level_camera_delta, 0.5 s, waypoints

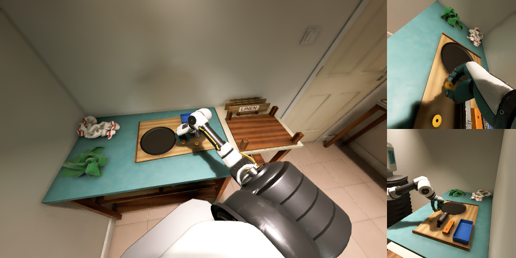R -55 627 473, 0 100 0, -100 0 6, 17, tips 16 31 124, 23 64 125, 6 63 124, -10 43 56, -22 42 51. Base. Head -38 47. Camera 1493, 0 74 67, 100 -1 0

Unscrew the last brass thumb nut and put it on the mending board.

R501538496500517500486t500503499i500498499m500499499r500500500l500500500 B500500500 E501500
